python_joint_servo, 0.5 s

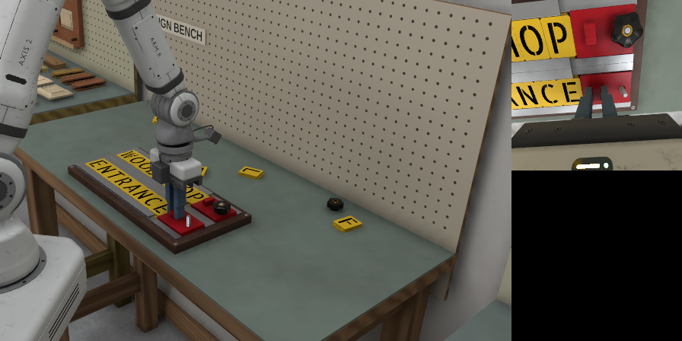R joints 44 19 136 0 25 -1, 318 -247 44, 0 -1 -100, -67 -74 0, 13. Torso joints 499. Base. Camera -721 -470 651, 90 6 -43, 9 -99 6
arm.servo_j([0.761, 0.329, 2.372, -0.007, 0.436, -0.017])
arm.gripper.move(0.013)
torso.move(0.499)
base.move(0.000, 0.000, 0.000)

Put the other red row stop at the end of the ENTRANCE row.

arm.servo_j([0.766, 0.322, 2.382, 0.009, 0.421, -0.036])
arm.gripper.move(0.028)
